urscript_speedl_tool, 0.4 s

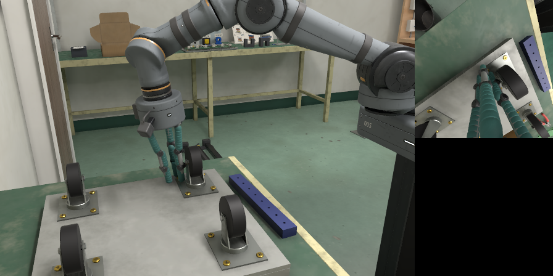R -85 389 776, 13 99 7, 88 -15 45, 20. Base. Camera 1215, -1 36 93, 100 2 0

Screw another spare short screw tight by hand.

speedl(in_tool([-0.004, 0.000, 0.003, 0.00, 0.04, -0.27]), a=5)
rq_move(255)
set_base([0.000, 0.000, 0.000])
